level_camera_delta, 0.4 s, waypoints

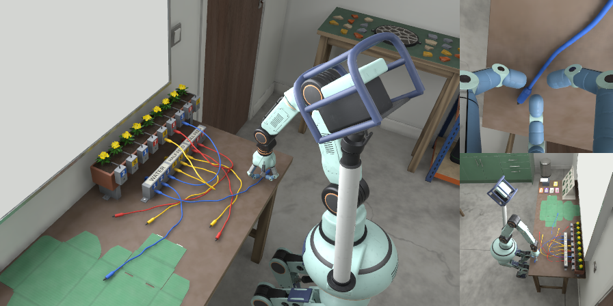R 234 1211 1266, 8 99 11, -81 0 59, 27, tips 0 -21 133, 19 11 132, -19 10 133. Base. Camera 1228, 5 65 75, 100 -8 0

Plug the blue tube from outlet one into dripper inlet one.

R502502508500500500501t500499500i500500500m500500500 B500500500
